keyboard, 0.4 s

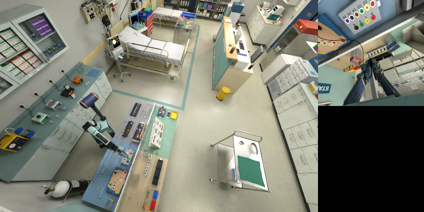R -345 1598 242, 55 78 -30, 49 -1 87, 10. Base. Camera 2764, 4 84 54, 100 -5 0

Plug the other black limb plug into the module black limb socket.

> a15 f78 s29 k1 q1 x5
